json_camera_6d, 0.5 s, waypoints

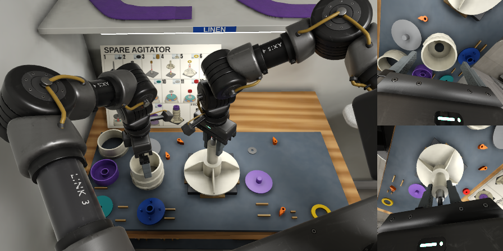R 71 63 854, 3 68 73, -74 -48 48, 33. L -130 94 870, 2 69 72, 25 70 -67, 110. Base. Camera 814, -2 -69 -73
{"right": {"position": [0.071, 0.063, 0.854], "rotation": [-0.675, 0.552, -0.489, -0.737, -0.480, 0.476], "gripper": 0.033}, "left": {"position": [-0.130, 0.094, 0.870], "rotation": [0.968, -0.197, 0.157, 0.251, 0.698, -0.671], "gripper": 0.110}, "base": [0.000, 0.000, 0.000]}

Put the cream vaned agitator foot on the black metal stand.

{"right": {"position": [0.072, 0.064, 0.855], "rotation": [-0.675, 0.551, -0.491, -0.738, -0.476, 0.479], "gripper": 0.022}, "left": {"position": [-0.130, 0.094, 0.872], "rotation": [0.968, -0.197, 0.157, 0.251, 0.696, -0.673], "gripper": 0.110}, "base": [0.000, 0.000, 0.000]}
